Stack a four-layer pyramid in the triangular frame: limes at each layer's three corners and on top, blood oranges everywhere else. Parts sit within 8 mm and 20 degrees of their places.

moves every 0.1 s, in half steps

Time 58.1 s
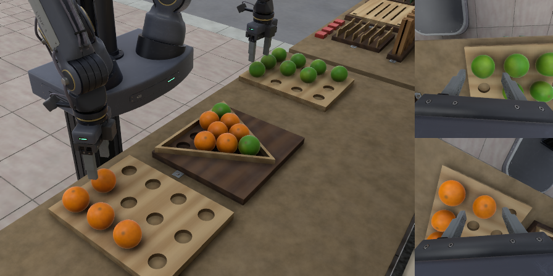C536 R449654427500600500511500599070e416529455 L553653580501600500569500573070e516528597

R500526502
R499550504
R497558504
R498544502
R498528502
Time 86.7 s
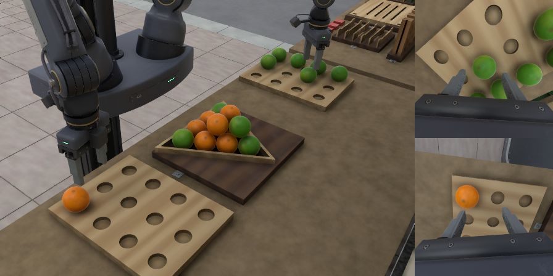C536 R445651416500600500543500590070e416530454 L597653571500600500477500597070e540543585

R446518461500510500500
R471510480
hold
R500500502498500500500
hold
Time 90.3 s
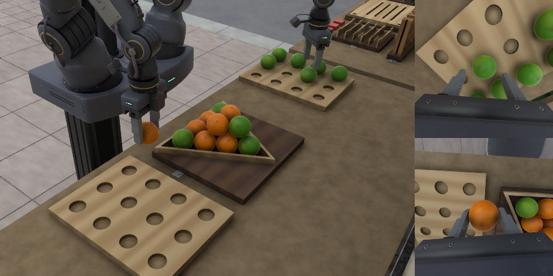C536 R476646451500600500547501588056e428526463 L597653571500600500477500597070e540543585

R579486586e551504512
R581484587
R581486587
R581488587
R579492586
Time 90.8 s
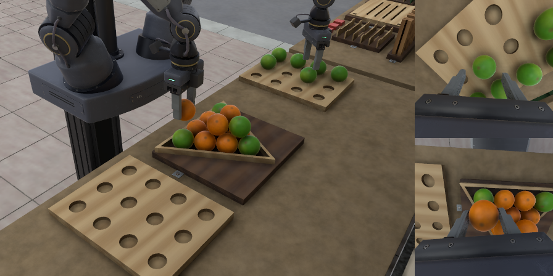C536 R497643473500600500547501588056e443527468 L597653571500600500477500597070e539543585

R571500579
R559512564
R537516540
R515508517
R501500504
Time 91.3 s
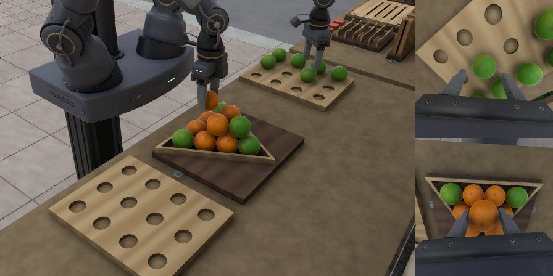C536 R510645487499600500547500588056e456530474 L597653572500600500477500597070e539543585

hold
hold
R496518497 L498526502
R496538497 L498550502
R498544498 L500558502e531534500
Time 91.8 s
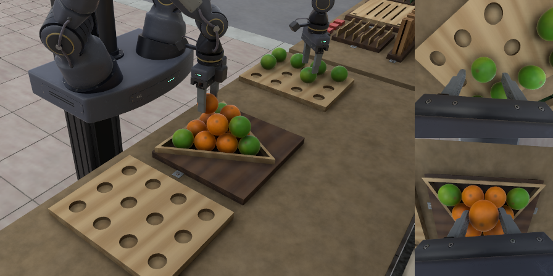C536 R510649487500600500547500588056e459532474 L597659572500600500477500597070e542545584

R499536496 L500548500500500500500
R499522496 L498532502
R498512498 L496516499
hold
R498500500 L498498500
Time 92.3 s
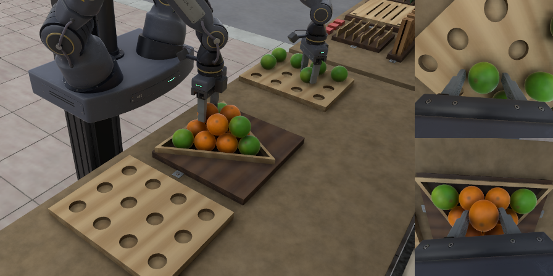C536 R510654486500600500547500588056e463534474 L597666572500600500477500597070e546550584

hold
R498500500500500500514 L498498500500500500483
hold
hold
hold
hold
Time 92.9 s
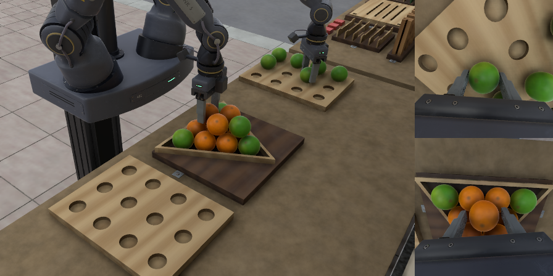C536 R510655486500600500547500588070e463534474 L597666572500600500477500597057e546550584

hold
R496482499 L496480497
R496454499 L491450492
R487434485 L476428477
R467430457 L450428452
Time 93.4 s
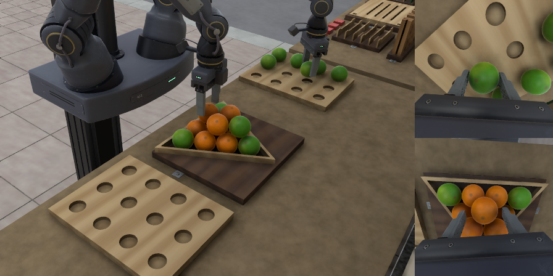C536 R509647485500600500547500588070e457531473 L595658570500600500477500597056e541544584

R450444429 L432442432
R439462413 L420456420
R436478408 L416472417
R436486408 L416480417
R434490408 L414482415
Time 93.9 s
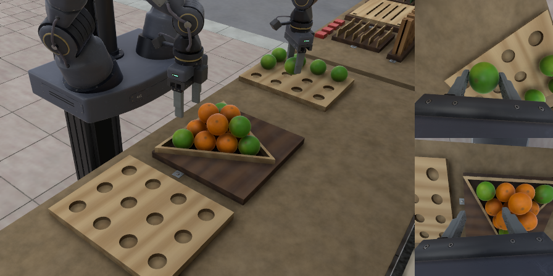C536 R496638465500600500547500588070e438526466 L576649551500600500477500597056e529534578

R432492408 L414482415
R436492408 L416482417
R436492406 L414482416
R436492408 L416482417
R436492408 L416482417
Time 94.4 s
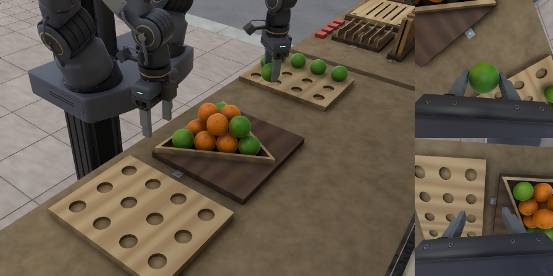C536 R479636441500600500547500588070e424525463 L555644529500600500476500597056e521529570

R436492408 L416482417e478494465
R436494408 L416482417
R440498417 L416482417
R450504431 L416482417
R468504455 L418484419
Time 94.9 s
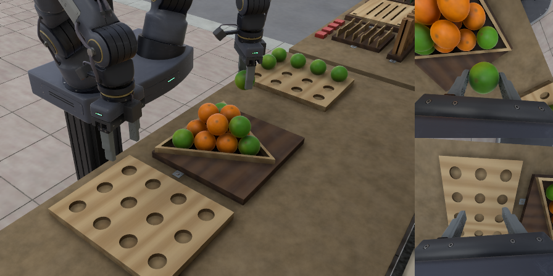C536 R464635419500600500547500588070e419527459 L534640507500600500476500597056e514527560

R484502479 L416484417
L416484417
L416486417
L418494419
L419504422
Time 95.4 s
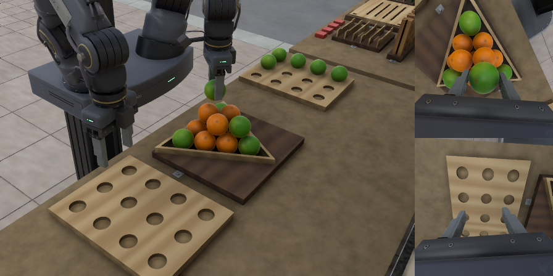C536 R462636416500600500547500588070e419527458 L512637485500600500477500597056e505529545

L429520434
L450540452
L472540474
L489522492
hold
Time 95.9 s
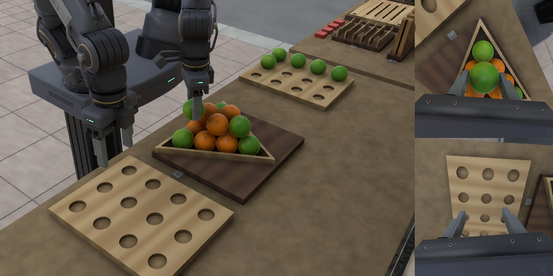C536 R462636416500600500547500588070e419527459 L501645474500600500477500597056e500534533

hold
hold
hold
hold
R501498504 L503498507
hold
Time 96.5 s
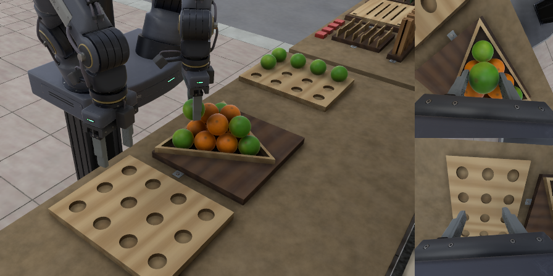C536 R462636416500600500547500588070e419527459 L501645474500600500477500597056e500534533

hold
hold
L500520502
L500540502
L502546502
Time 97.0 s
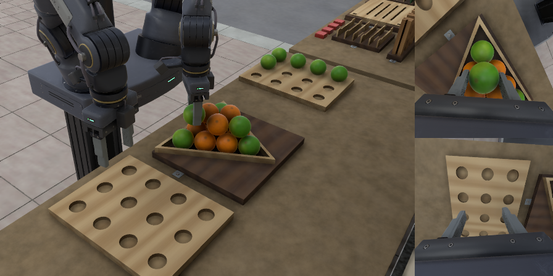C536 R462636416500600500547500588070e419527459 L501650474500600500477500597056e500536531

L504536503
L504522503
L501512504500500500514
hold
L500500502
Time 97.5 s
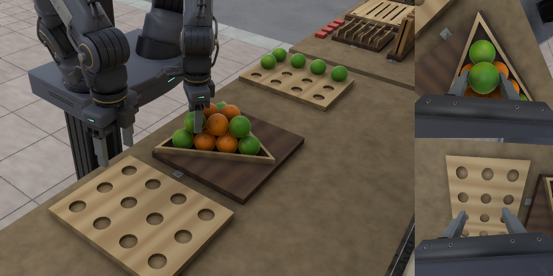C536 R462636416500600500547500588070e419527459 L502655474500600500477499597062e501539528

hold
hold
hold
L499494504e505498505
L499468504e504486519
L504440511498502500500e503472537
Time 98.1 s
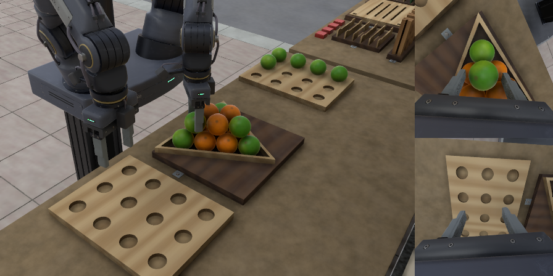C536 R462636416500600500547500588070e419527459 L502651474500600500477500597070e501538529

L520432536498512500500e513462561
R499498504 L536446570500524500500e526460578
L547468594500532500500e535466584
L550488601500536500500e536474580
L553502606502536500500e536482578
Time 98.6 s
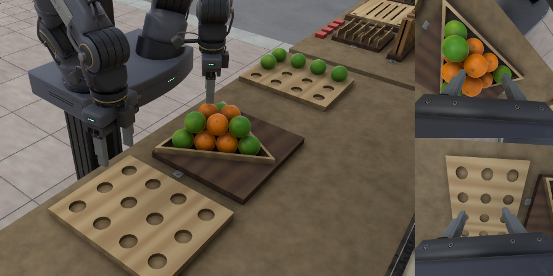C536 R462636416500600500547500588070e419527459 L512641494500600499501501600070e507528548

L555508606502536500500e532486575
L553508606500534498500e529488575
L555508608500536498500e524490578
L553510606500536500500
L554510604502534500500
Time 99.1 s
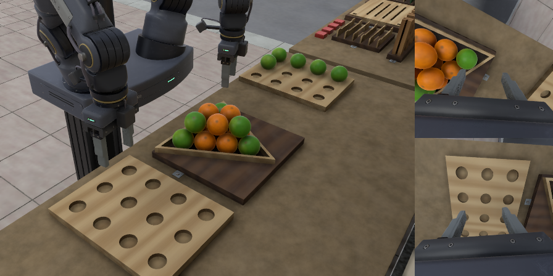C536 R462636416500600500547500588070e419527459 L526644520500600499531501595070e514526568

L553510606500534500500
L553508606500536500500
L552508601500536498500
L554508604502536498500
L553510606502536500500
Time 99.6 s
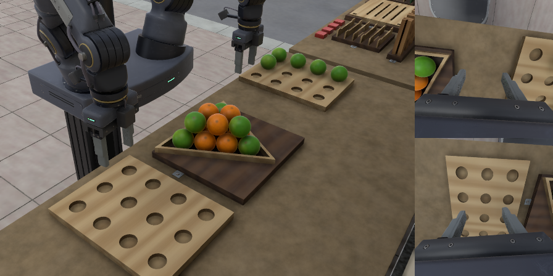C536 R462636416500600500547500588070e419527459 L540646547500600500559500581070e515525586

L554510604500536500500
L554510604500536498500
L552508601500536498500
L552508603500536500500
L552510603500534500500
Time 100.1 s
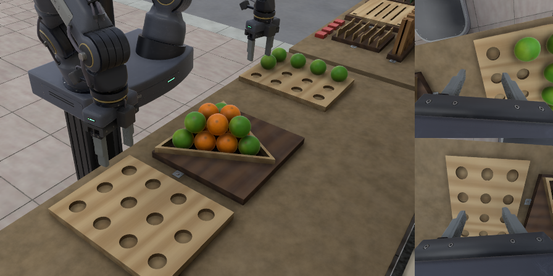C536 R462636416500600500547500588070e419527459 L553649574499600499581501558070e514527596

L552512601502534498500
L550514599502534498500
L544516588500528498500
L534516570500516500500
L517510538500508500500
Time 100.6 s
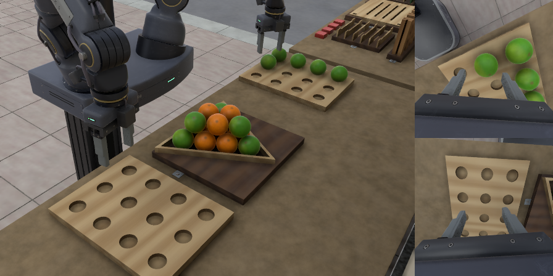C536 R462636416500600500547500588070e419527459 L565653595499600499592501540070e519531602

hold
hold
hold
hold
hold
L498500498
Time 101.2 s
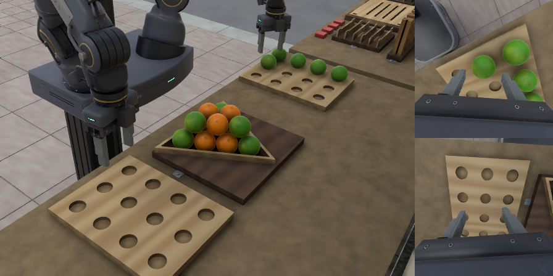C536 R462636416500600500547500588070e419527459 L565653596500600500592500539070e520531602

hold
hold
hold
L498524502
L498550502
L498558502
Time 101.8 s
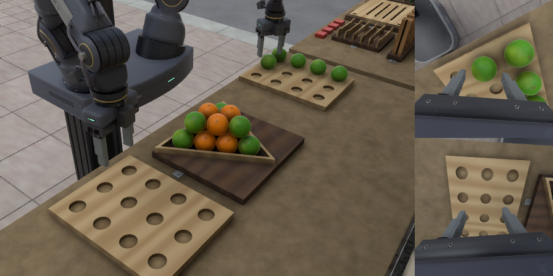C536 R462636416500600500547500588070e419527459 L565659595500600500592500539070e524534602

L498548502
L498532502
L498516502502500498500
hold
L498498500500500500500
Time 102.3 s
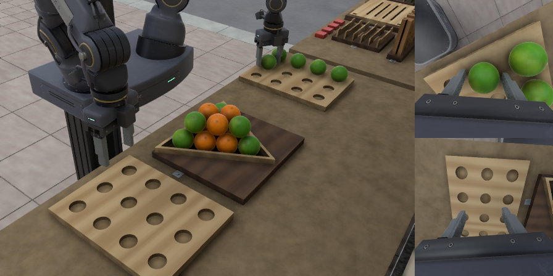C536 R462636416500600500547500588070e419527459 L565666595500600501592500539070e530538601

hold
L500498500500500500483
hold
hold
hold
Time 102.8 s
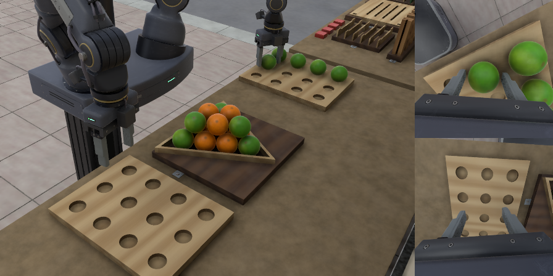C536 R462636416500600500547500588070e419527459 L565666595500600500592500539065e530538601

hold
hold
L498494502
L496470497
L492444488
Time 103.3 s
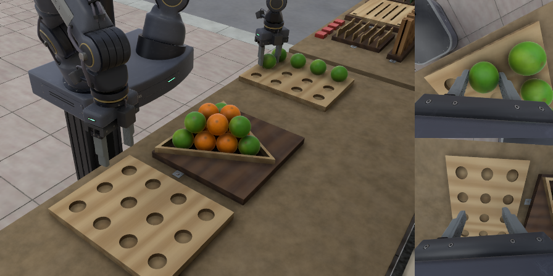C536 R463636416500600500547500588070e419527459 L565664595500600500592500539056e528537601

L481432462500504500500
L468436435500508500500
L457450414500510500500
L455466406500510500500
L452478401498510500500
